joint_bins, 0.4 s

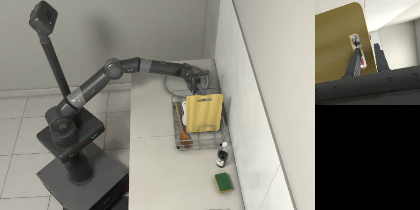R joints -75 58 -33 56 -73 74 18, 618 571 291, 91 -41 10, -8 8 99, 30. Camera 1271 -373 1630, -46 43 -78, 73 68 -6

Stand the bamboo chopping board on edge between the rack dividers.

113 126 130 132 131 142 128 69
